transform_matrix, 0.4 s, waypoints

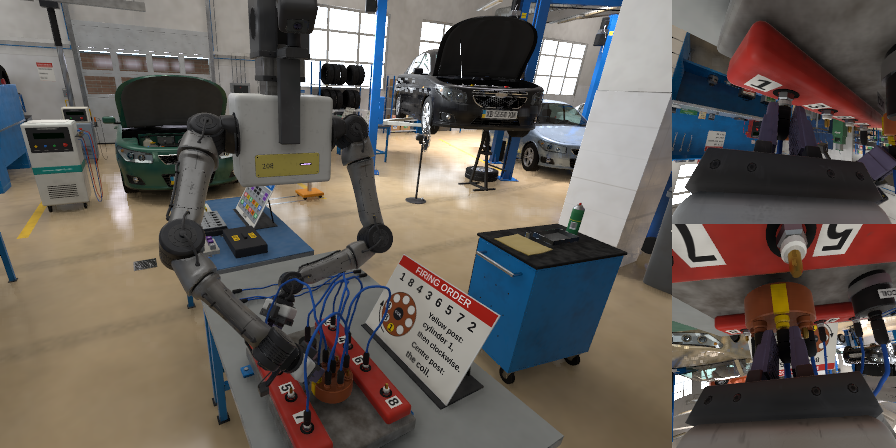R 511 -55 156, -18 63 -76, -96 -27 0, 17. L 298 -126 124, 40 -52 -76, 79 61 0, 17. Base. Camera 1182 -300 849, -85 37 -37, 38 92 4
right matrix: 0.198 -0.964 -0.177 0.511 -0.731 -0.266 0.628 -0.055 -0.653 0.005 -0.757 0.156; gripper: 0.017
left matrix: -0.464 0.792 0.397 0.298 0.599 0.611 -0.518 -0.126 -0.652 -0.003 -0.758 0.124; gripper: 0.017
base: 0.000 0.000 0.000

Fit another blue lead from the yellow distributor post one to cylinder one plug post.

right matrix: 0.199 -0.965 -0.168 0.511 -0.741 -0.261 0.619 -0.056 -0.642 0.001 -0.767 0.146; gripper: 0.000
left matrix: -0.469 0.790 0.394 0.298 0.606 0.613 -0.507 -0.125 -0.642 0.000 -0.767 0.114; gripper: 0.000
